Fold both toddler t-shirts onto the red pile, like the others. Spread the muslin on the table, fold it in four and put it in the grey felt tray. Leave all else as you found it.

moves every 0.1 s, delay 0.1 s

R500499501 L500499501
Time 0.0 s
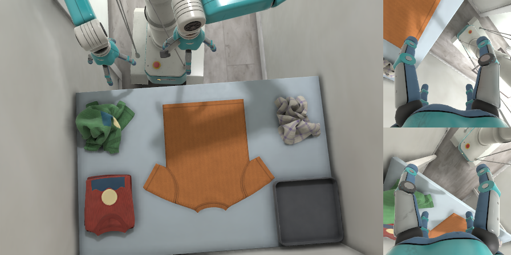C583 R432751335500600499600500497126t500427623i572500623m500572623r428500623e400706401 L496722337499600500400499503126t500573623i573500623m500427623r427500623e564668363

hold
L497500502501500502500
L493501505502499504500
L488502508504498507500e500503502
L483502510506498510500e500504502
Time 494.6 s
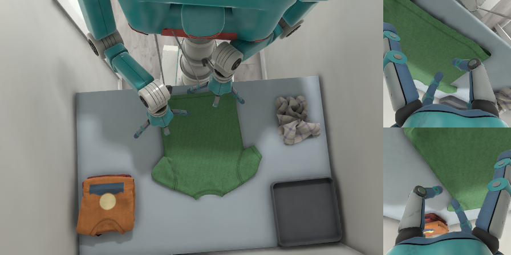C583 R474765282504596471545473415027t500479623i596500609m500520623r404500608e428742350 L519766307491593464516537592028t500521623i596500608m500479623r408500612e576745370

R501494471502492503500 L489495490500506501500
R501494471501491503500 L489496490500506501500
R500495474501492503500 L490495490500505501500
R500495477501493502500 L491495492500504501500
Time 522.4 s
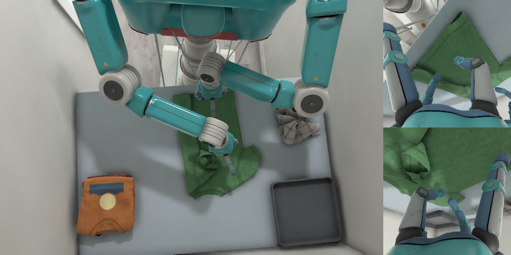C583 R528765265526595486592480533013t500486621i593500611m500512620r407500611e449710305 L515767310505598483599497511039t500526623i596500608m500474623r404500608e582715298

Rt500492504m500511505
Ri502500498m500515508r494500495
Ri502500498r497500497
Rr497500497
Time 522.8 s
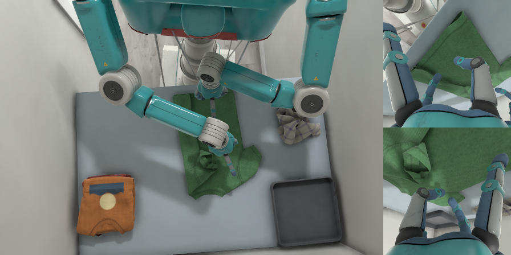C583 R528765265526596486592480533018t500483623i591500613m500515622r405500610e449709305 L515767310505598483599497511039t500526623i596500608m500474623r404500608e582715298

Rr499500499 B500500505
B500500519
R501499501 L501499501 B500500538
B500501550
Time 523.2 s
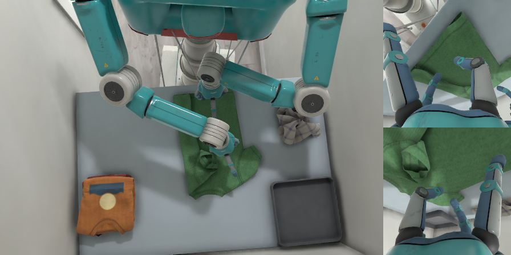C583 R531765266526596487591480537022t500482623i590500614m500518623r404500608e453709302 L516767310505598483599497515039t500526623i596500608m500474623r404500608e585715302

B500503551
R500499499 B500504543
B500505527
hold
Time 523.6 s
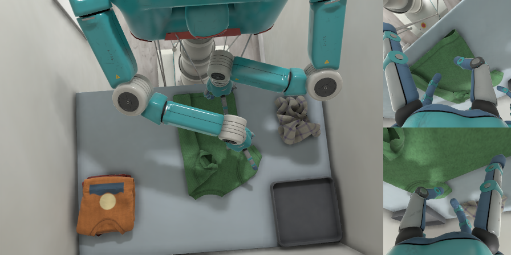C583 R543765270528596490586480548022t500482623i590500614m500518623r404500608e459709297 L523767312507598484596497527039t500526623i596500608m500474623r404500608e591715311

R499499501
hold
R499498501
hold
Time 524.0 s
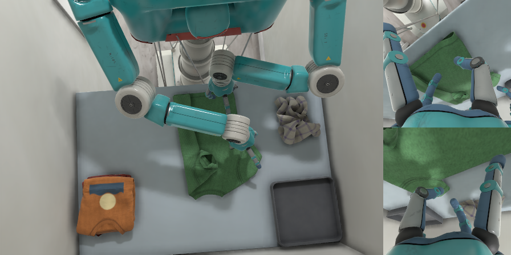C583 R545765271528596491585480549022t500482623i590500614m500518623r404500608e460709296 L524767312507598484596497529039t500526623i596500608m500474623r404500608e592715313

hold
R500499501
hold
hold
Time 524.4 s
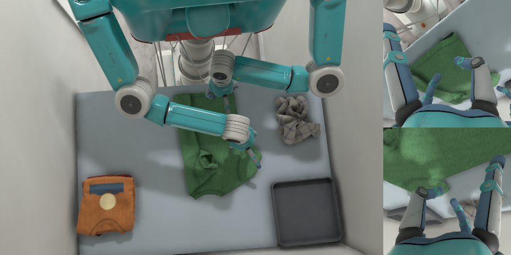C583 R545765270528596491585480549022t500482623i590500614m500518623r404500608e460709296 L524767312507598484596497529039t500526623i596500608m500474623r404500608e592715313

R496499499 B500500500
R492498497500499501500
R487498494500498503500
R483499491499497504500
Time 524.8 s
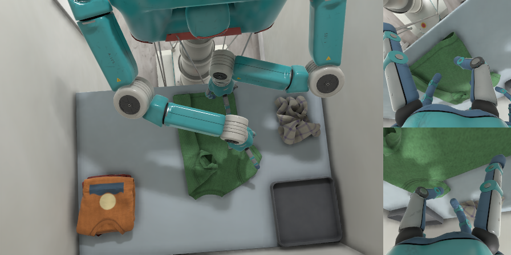C583 R543765270528596491585480550022t500482623i590500614m500518623r404500608e459710296 L524767312507598484596497529039t500526623i596500608m500474623r404500608e592715313

R481500490499496503500
R479500490499496504500
R478499490499497504500
R478499490499497504500
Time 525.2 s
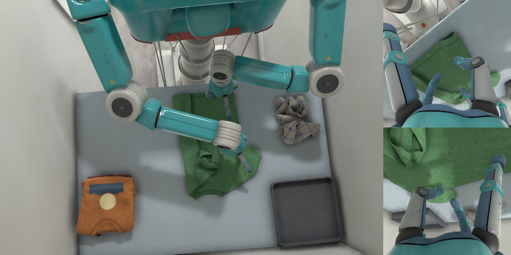C583 R535765265523597491583486554022t500482623i590500614m500518623r404500608e454709293 L524767312507598484596497529039t500526623i596500608m500474623r404500608e592715313

R479501490500496504500
R480501490500496505500
R480501490499496505500
R481501491499496504500
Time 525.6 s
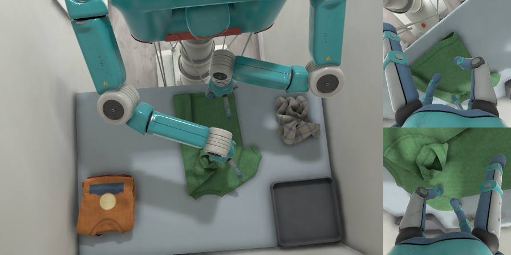C583 R525766260516598491580492559022t500482623i590500614m500518623r404500608e448707291 L524767312507598484596497529039t500526623i596500608m500474623r404500608e592715313

R481501491499497504500
R481502490500497504500
R480505490500496504500
R480508490501497504500
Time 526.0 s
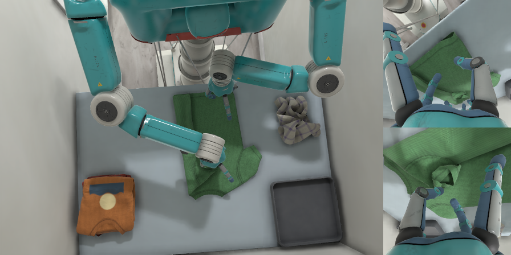C583 R517767256511599491578497563022t500482623i590500614m500518623r404500608e445706290 L524767312507598484596497529039t500526623i596500608m500474623r404500608e592715313

R484511493501498504500
R490513496501498503500
R496511499
R499508501
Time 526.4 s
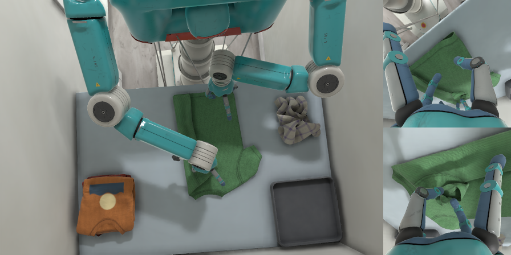C583 R510773253506600493575500566022t500482623i590500614m500518623r404500608e444706290 L524767312507598484596497529039t500526623i596500608m500474623r404500608e592715313

R500504501
hold
hold
hold
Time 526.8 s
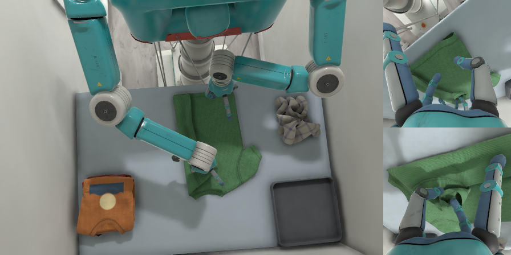C583 R510775253506600493575500566022t500482623i590500614m500518623r404500608e444707290 L524767312507598484596497529039t500526623i596500608m500474623r404500608e592715313

R500501501
R500504501500500501500
R500506501
R500505501
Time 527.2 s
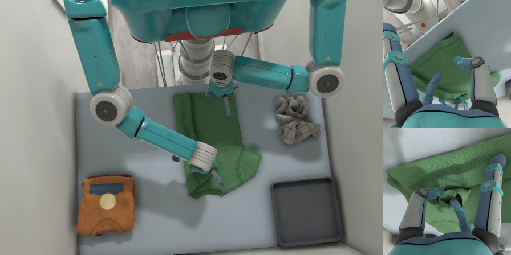C583 R510777253505600493575501566022t500482623i590500614m500518623r404500608e445708291 L524767312507598484596497529039t500526623i596500608m500474623r404500608e592715313

hold
R500500501
hold
hold
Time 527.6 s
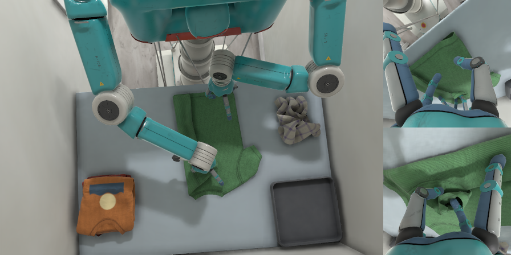C583 R510778253505600493575501566022t500482623i590500614m500518623r404500608e446708291 L524767312507598484596497529039t500526623i596500608m500474623r404500608e592715313

Rt500504500i506500495m500495500
R501498501
R501498501500500499500t500505500m500494499
Rt500505500m500494499
R500499501t500504500m500494500
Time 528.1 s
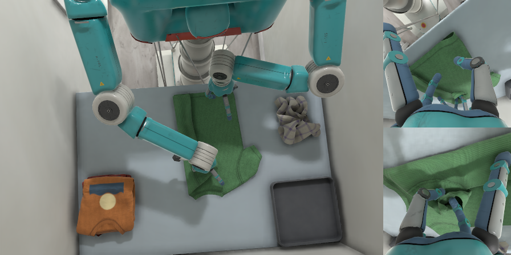C583 R510778253506600493575500566013t500487623i595500610m500513623r404500608e445708291 L524767312507598484596497529039t500526623i596500608m500474623r404500608e592715313

Rt500505500
Rt500505500m500495500
Rt500505500m500494500
Rt500505500m500494500
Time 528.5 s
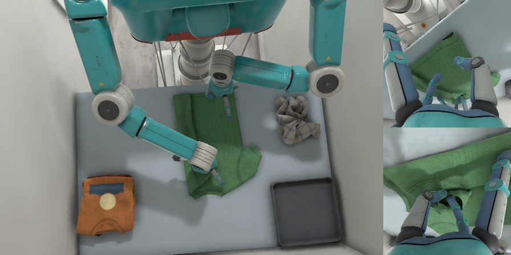C583 R511778253506600493575500566001t500492623i596500609m500508624r404500608e446708291 L524767312507598484596497529039t500526623i596500608m500474623r404500608e592715313

Rt500505500m500493502
Rt500506499m500492500
Rt500506500
Rt500512493m500478488r502500501
